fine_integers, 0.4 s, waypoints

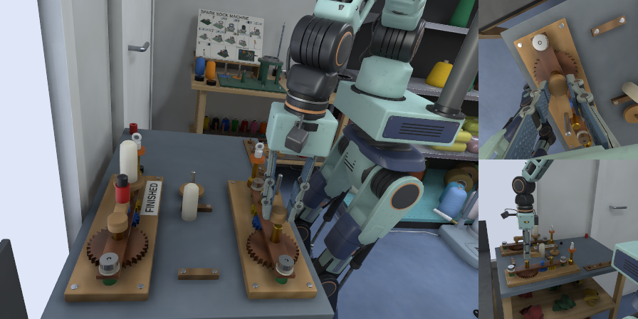R 386 375 120, 0 0 -100, 99 -13 0, 30. Base. Camera 572 824 447, -19 -87 -46, -98 14 15
38616,37479,11958,23645,20647,-6,2995,0,0,0

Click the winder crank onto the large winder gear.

38099,37658,11248,22340,22147,62,1885,4,1,0
